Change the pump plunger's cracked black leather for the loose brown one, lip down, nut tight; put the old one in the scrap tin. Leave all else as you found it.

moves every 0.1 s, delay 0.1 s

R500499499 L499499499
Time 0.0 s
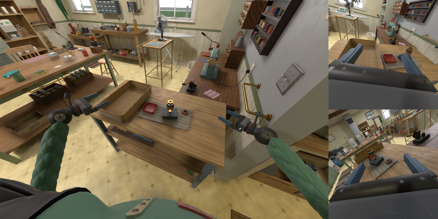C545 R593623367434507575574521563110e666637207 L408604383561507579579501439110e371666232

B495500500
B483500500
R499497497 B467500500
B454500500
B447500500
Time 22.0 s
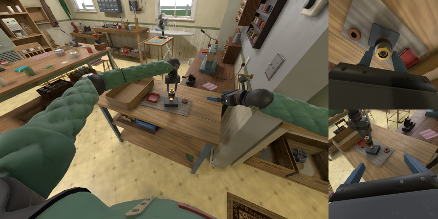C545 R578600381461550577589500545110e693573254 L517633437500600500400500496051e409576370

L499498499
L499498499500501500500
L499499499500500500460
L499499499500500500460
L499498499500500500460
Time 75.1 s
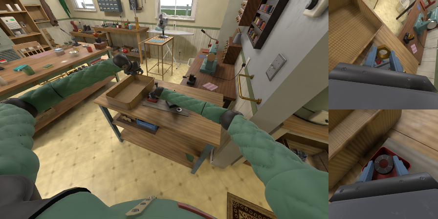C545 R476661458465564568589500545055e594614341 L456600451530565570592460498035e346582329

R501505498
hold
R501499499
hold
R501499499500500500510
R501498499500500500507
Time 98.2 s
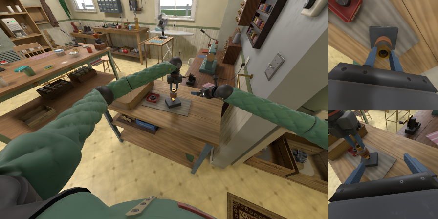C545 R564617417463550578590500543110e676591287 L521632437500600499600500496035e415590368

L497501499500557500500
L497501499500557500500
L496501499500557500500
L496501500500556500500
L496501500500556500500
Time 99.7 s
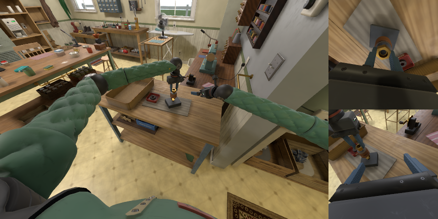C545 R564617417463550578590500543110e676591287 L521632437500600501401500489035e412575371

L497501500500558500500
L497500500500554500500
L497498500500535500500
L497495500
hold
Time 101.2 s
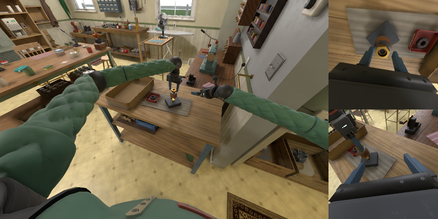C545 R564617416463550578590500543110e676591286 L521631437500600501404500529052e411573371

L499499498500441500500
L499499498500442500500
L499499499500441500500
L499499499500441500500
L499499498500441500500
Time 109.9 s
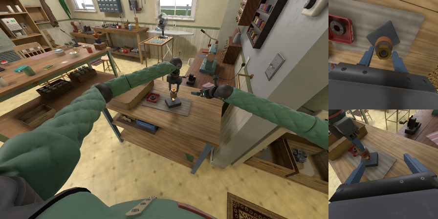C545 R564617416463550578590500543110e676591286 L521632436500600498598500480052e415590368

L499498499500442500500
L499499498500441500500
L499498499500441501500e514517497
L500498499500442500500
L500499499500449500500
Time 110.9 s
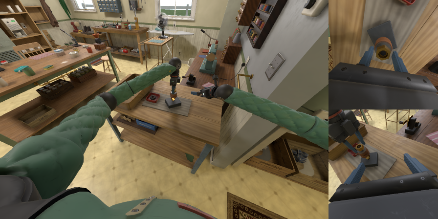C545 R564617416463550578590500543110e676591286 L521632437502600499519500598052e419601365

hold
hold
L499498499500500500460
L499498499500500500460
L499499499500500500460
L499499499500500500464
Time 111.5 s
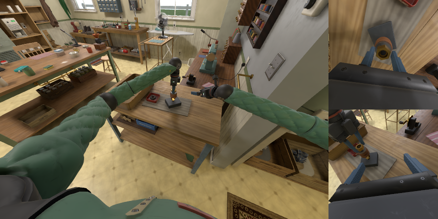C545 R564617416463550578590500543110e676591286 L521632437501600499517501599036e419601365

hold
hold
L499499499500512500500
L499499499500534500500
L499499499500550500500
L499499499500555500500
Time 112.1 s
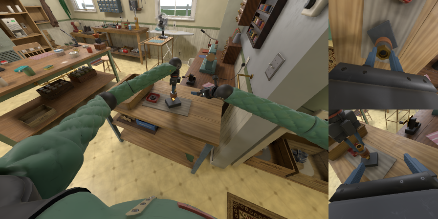C545 R564617416463550578590500543110e676591286 L521632437501600499545501589035e418598366

L498499499500557500500
L498499499500557500500
L498499499500556500500
L498499499500557500500
L498499499500557500500
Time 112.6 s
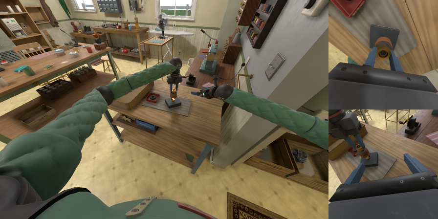C545 R564617416463550578590500543110e676591286 L521632437500600499600501509035e415590368

L498499499500556500500e505493503
L498499499500557500500
L498499499500557500500
L498499499500556500500
L498499499500557500500
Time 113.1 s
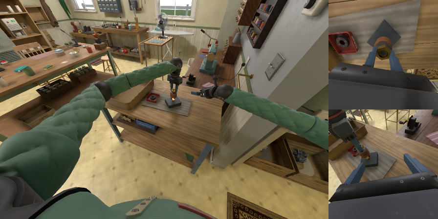C545 R564617416463550578590500543110e676591286 L521632437499600500560501420035e414584369

L497499499500556500500
L497499499500557500500
L497499499500556500500
L498499500499556500500
L498499500499557500500
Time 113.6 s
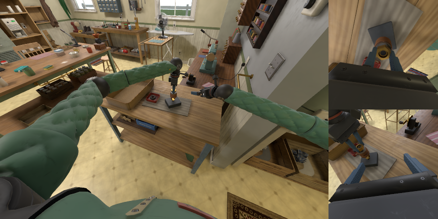C545 R564617416463550578590500543110e676591287 L521632437499600501465501406035e412579370

L498499500500556500500
L498499500500556500500
L498499500500556500500
L498499500500556500500
L498499500500556500500
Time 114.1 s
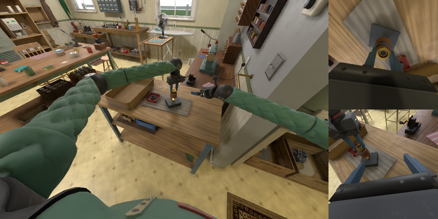C545 R564617417463550578590500543110e676591287 L521633437500600501402501479035e412574371

L498499500500557500500
L498499500500556500500
L498499500500544500500
L498499500500523500500
hold
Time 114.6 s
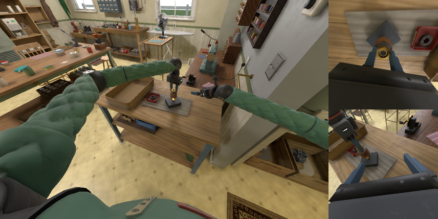C545 R564617417463550578590500543110e676591287 L521633437501600501422501563035e411572371

hold
L499498500500500500516
hold
hold
hold
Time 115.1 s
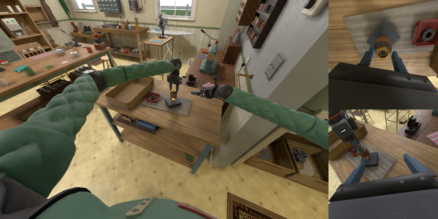C545 R564617416463550578590500543110e676591286 L521633437501600501424501565051e411572371

L499498498500496500500
L498498498500476500500
L498498499500455500500e509512500
L499498499500445500500
L499500499500443500500
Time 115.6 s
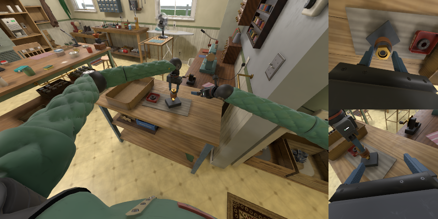C545 R564617416463550578590500543110e676591286 L521632437501600501404500528051e412574371

L499499499500442500500
L499498499500441500500
L499498499500441500500
L499499499500441500500
L499499499500442500500
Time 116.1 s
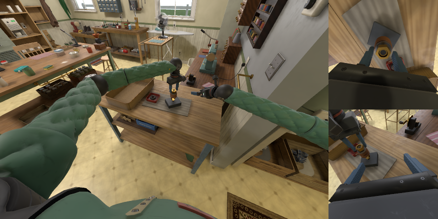C545 R564617416463550578590500543110e676591286 L521633437500600501428500431051e412578370

L499499498500442500500
L499498499500441500500
L499498499500442500500
L499499498500443501500e512515499
L499499498500441501500
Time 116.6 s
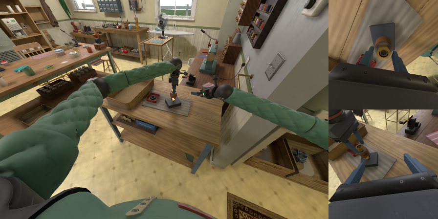C545 R564617416463550578590500543110e676591286 L521633437499600499523500403051e414583369

L499499499501441500500
L498498499501441500500
L499499499500441500500
L499498499500441500500
L499499499500441500500
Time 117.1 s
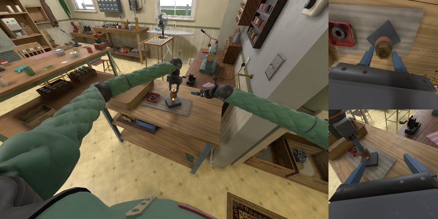C545 R564617416463550578590500543110e676591286 L521633436500600499596500471051e415589368

L499499499500442500500
L500499499500442500500e512517497
L499499499500442500500
L499498499500442500500
L499498499500444500500
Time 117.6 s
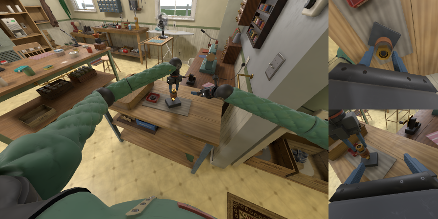C545 R564617416463550578590500543110e676591286 L521632437501600499574500568051e417596366

L499499499500456500500
L499499499500468500500
L499499499500480500500
L499498499500488500500
L499498499
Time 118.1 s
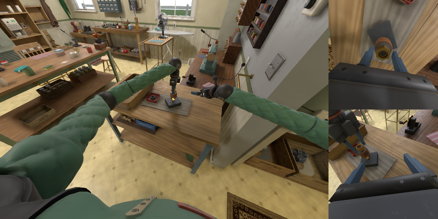C545 R564617416463550578590500543110e676591286 L521633437502600499520500598051e418600365

L499498499500498500500
hold
L499498499500500500460
L499498499500500500460
L499498499500500500460
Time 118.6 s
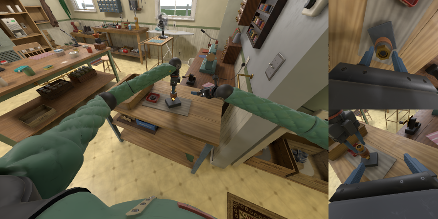C545 R564617416463550578590500543110e676591286 L521633437501600499517500599043e418600365

L499499499500500500464
hold
hold
L499499499500512500500
L499499499500534500500
L499499499500550500500
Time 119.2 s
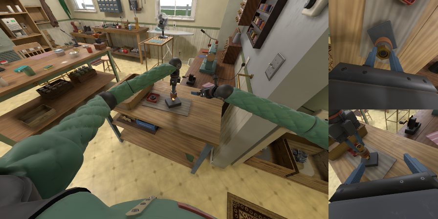C545 R564617416463550578590500543110e676591286 L521633437501600499536500593035e418598366

L498499499500557500500
L498499499500556500500
L498499499500557500500e504490504
L498499499500556500500
L498499499500557500500
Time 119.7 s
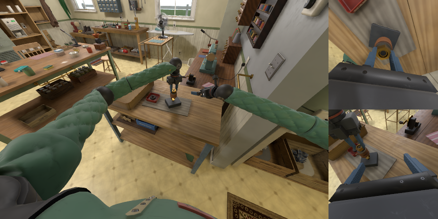C545 R564617416463550578590500543110e676591286 L521633437500600498598500519035e416591368

L498499499500557500500
L498499499500557500500
L498499499500557500500
L498499499500557500500
L498499499500556500500
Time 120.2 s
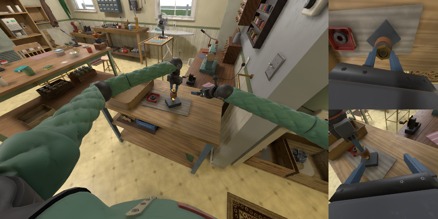C545 R564617416463550578590500543110e676591286 L521633437499600499569500427035e414585369

L498499499500557500500
L498499499500557500500
L498498499500556500500
L498498499500556500500
L498498500500557500500
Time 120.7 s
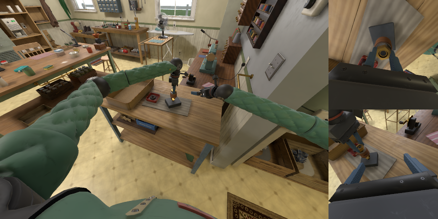C545 R564617416463550578590500543110e676591286 L521633437499600501476501403035e413579370

L498498500499557500500
L498498500499556500500e506498501
L498498500500557500500
L498498500500557500500
L498498500500556500500
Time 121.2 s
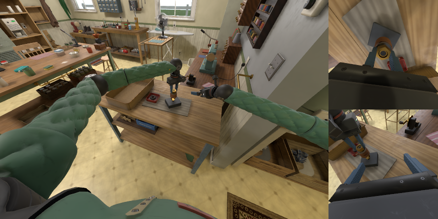C545 R564617417463550578590500543110e676591287 L521633437500600501405500469035e412576371

L498498500500557500500
L498498500500556500500
L498498500500557500500
L498498500500544500500
L498498500500524500500
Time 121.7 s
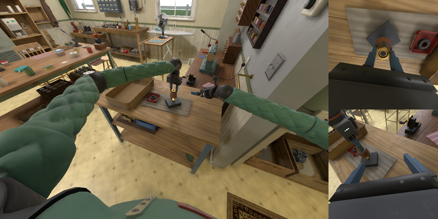C545 R564617417463550578590500543110e676591287 L521633437501600501420500560035e411572371

hold
hold
L499498500500500500516
hold
hold
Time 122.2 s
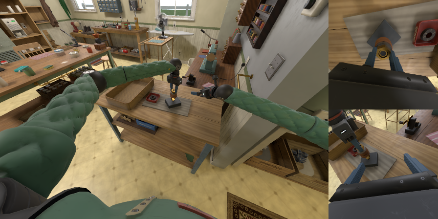C545 R564617416463550578590500543110e676591286 L521633437501600501424500565046e411572371

L499498499500499500500
L499498499500495500500
L499498499500477500500
L499498499500456500500
L499498498500444500500
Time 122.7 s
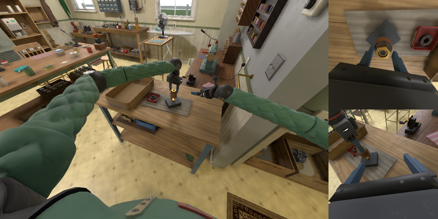C545 R564617416463550578590500543110e676591286 L521633437501600501408500539051e411573371

L498499499500441500500
L498499499500442500500
L499499499500442500500
L499498499500441500500e511514500
L499499499500442500500
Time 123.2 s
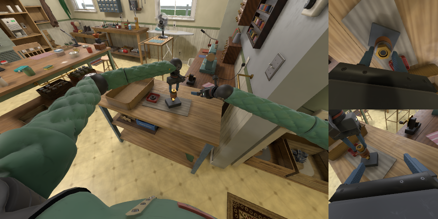C545 R564617416463550578590500543110e676591286 L521633437499600501421500439051e412577370

L499499498500442500500
L499498498500441500500
L499498499501441500500
L499499499501442500500
L499499498500442500500
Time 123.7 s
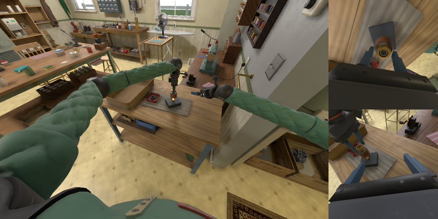C545 R564617416463550578590500543110e676591286 L521633437499600500513500401051e413581370

L499498499500442500500
L499498499500442500500
L499499499500441500500
L499499499500441500500e511518497
L499498499500441500500
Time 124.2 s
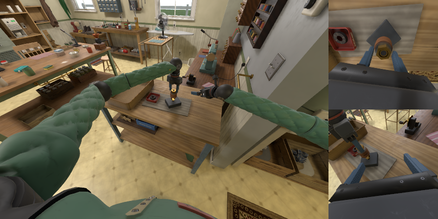C545 R564617416463550578590500543110e676591286 L521633437500600499592500460051e415587368

L499499499500441500500
L499499499500441500500
L499499499500441500500
L499499498500442500500
L499498499500442501500
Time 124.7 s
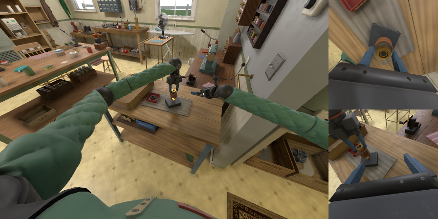C545 R564617416463550578590500543110e676591286 L521633437501600499580500560051e416595366

L500498499500445500500
L500499499500456500500
L499499499500470500500
L498499499500481500500
L498498499500487500500
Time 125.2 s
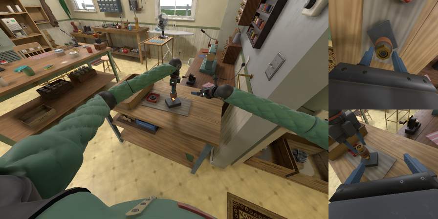C545 R564617416463550578590500543110e676591286 L521633437501600499523500597051e418600365

L499498499
hold
hold
L499498499500500500460
L499498499500500500460
L499498499500500500460
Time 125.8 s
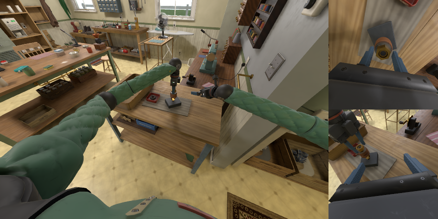C545 R564617416463550578590500543110e676591286 L521633437501600499517501598041e418600365

L499499499500500500464
L499499499500503500500
L499499499500521500500
L498499499500540500500
L498499499500550500500
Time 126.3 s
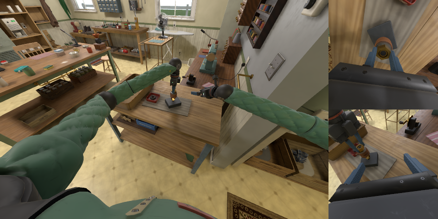C545 R564617416463550578590500543110e676591286 L521633437501600499536501593035e417597366

L498499499500553500500
L498499499500553500500
L498499499500553500500e506492504
L498499499500553500500
L498499499500553500500
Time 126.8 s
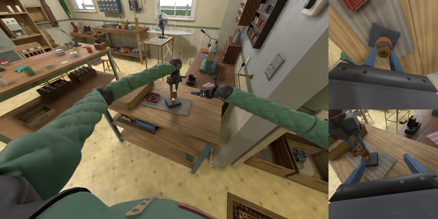C545 R564617416463550578590500543110e676591286 L521633437500600499597501526035e416591368

L498499499500553499500
L498499499500552500500
L498499499500553500500
L498499499500553500500
L498499499500553500500
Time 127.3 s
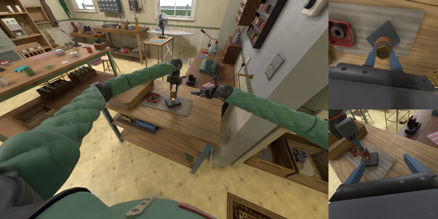C545 R564617416463550578590500543110e676591286 L521633437499600499578501437035e414585369

L498499499500553500500
L498499499500553500500
L498499499500553500500
L498499499499553500500
L498499499499553500500
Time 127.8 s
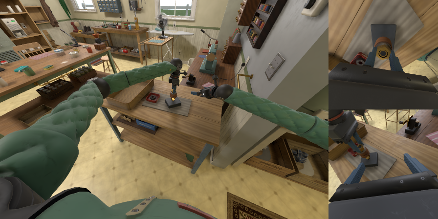C545 R564617416463550578590500543110e676591286 L521633437499600501495501400035e413580370

L498499499500553500500
L498499500500552500500
L498499500500545500500
L498499500500535500500
L498499500500526500500
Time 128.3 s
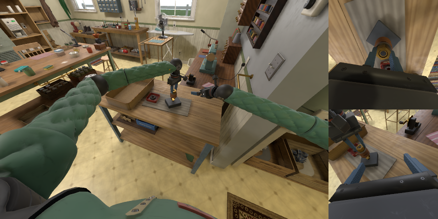C545 R564617417463550578590500543110e676591287 L521633437500600501421501439035e412576371

L498499500500521500500
L498499500500517500500
L498499500500515500500
L498499500500513500500
L498499500500511500500
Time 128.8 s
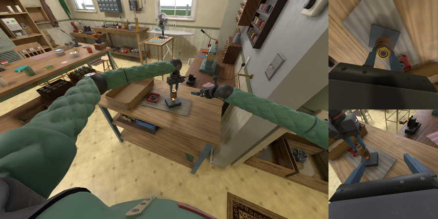C545 R564617417463550578590500543110e676591287 L521633437500600501406501466035e412575371

hold
hold
hold
L498498500501504500525
hold
hold
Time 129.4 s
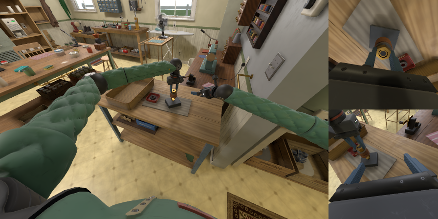C545 R564617417463550578590500543110e676591287 L521633437500600501404500471039e412575371

L499498499
hold
hold
L499493498
L499485499
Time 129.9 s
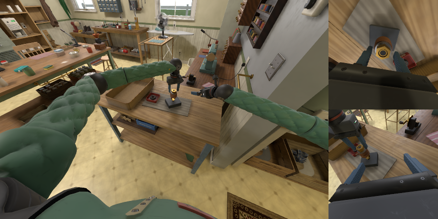C545 R564617416463550578590500543110e676591286 L521633437500600502404500474060e412574371

L496475498501500500503
L492470496502500499500e496494500
L485472493506500496511
L478481490511500492500
L472487488514500490508
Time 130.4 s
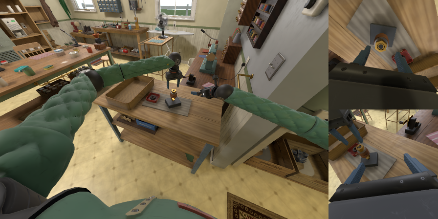C545 R564617416463550578590500543110e676591286 L517621435504600508404506474071e400571368

L471491487515500490500
L472491487515500490509
L472490487515500489500
L472490488515500490508
L471490487515500490500
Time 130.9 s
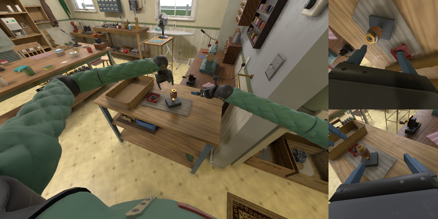C545 R565617416463550578590500543110e677591286 L504616429521592534407529479096e375574356

L471490486515500490508
L470489487516500489500
L472490488514500490506
L477491489512500492500
L484493492509500494500
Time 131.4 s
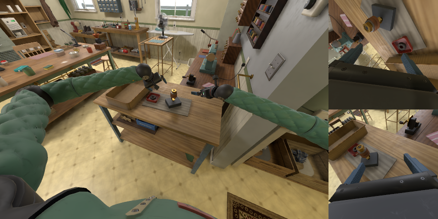C545 R565617417463550578590500543110e677591287 L490612423536575556414549489110e354577340

hold
L499498499
L501499499
hold
hold
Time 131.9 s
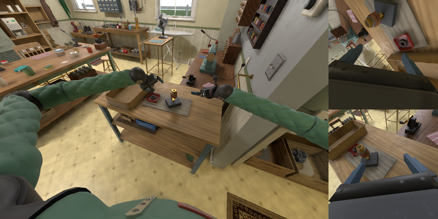C545 R565617417463550578590500543110e677591287 L487611422538570560416553492110e351578337

hold
hold
L501499499
hold
hold
hold
